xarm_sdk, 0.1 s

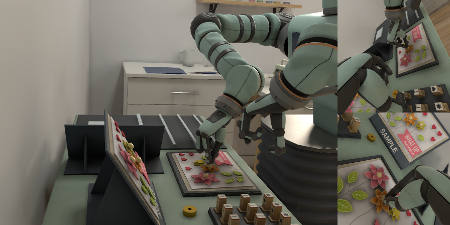R 430 176 838, 0 1 -100, 94 35 0, 0, tips 12 32 105, 15 40 104, 6 37 55. L 397 360 934, 0 0 -100, -47 88 0, 25, tips 13 -13 91, 13 -65 92, 6 -36 63. Base. Camera 658 920 1152, -17 -95 -26, -99 16 5
right.set_servo_cartesian([429.6, 175.6, 838.3, 179.9, -0.5, 110.2])
right.set_gripper_position(0)
right.move_thumb(12.1, 31.8, 104.5)
right.move_index(14.5, 39.6, 104.4)
right.move_middle(5.5, 36.7, 55.0)
left.set_servo_cartesian([397.5, 360.1, 934.4, -179.9, 0.1, -151.7])
left.set_gripper_position(269)
left.move_thumb(13.0, -12.7, 90.9)
left.move_index(13.3, -65.4, 91.6)
left.move_middle(5.6, -36.1, 62.5)
base.move(0.0, 0.0, 0.0)

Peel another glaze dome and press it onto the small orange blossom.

right.set_servo_cartesian([426.1, 161.0, 849.5, 180.0, -0.4, 108.4])
right.set_gripper_position(33)
right.move_thumb(12.6, 25.7, 104.5)
right.move_index(13.0, 52.2, 105.4)
right.move_middle(5.5, 36.7, 60.1)
left.set_servo_cartesian([398.0, 360.2, 934.5, -180.0, 0.1, -151.7])
left.set_gripper_position(270)
left.move_thumb(12.9, -12.7, 90.9)
left.move_index(13.3, -65.4, 91.5)
left.move_middle(5.6, -36.1, 62.6)
base.move(-0.1, -0.1, 0.0)
